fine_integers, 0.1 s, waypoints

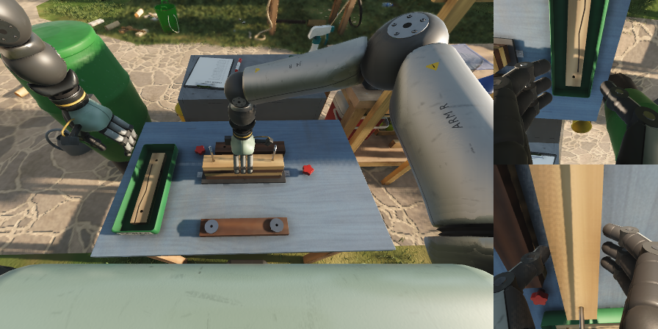R 518 14 95, 0 0 -100, -100 -2 0, 64, tips 0 -41 144, 23 40 147, 0 40 147, -23 40 147. L 460 376 253, 0 0 -100, -3 100 0, 60, tips 0 40 145, 23 -38 147, 0 -38 147, -23 -37 147. Base. Head 0 56. Camera 126 2 655, 56 0 -83, 0 -100 0
51760,1434,9505,-22399,22022,6,6380,0,-4145,14436,2303,3998,14669,0,4005,14669,-2303,3952,14656,45956,37625,25320,-515,31374,22,5989,0,3988,14517,2303,-3768,14658,0,-3771,14665,-2303,-3742,14657,0,0,0,-1,9763

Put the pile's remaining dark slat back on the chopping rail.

51781,1438,9811,-22391,21973,-31,6518,0,-4143,14439,2303,4090,14669,0,4098,14668,-2303,4055,14656,46017,37613,25301,-522,31330,57,6029,0,4068,14430,2303,-3741,14666,0,-3744,14673,-2303,-3749,14663,87,-35,-4,0,9672
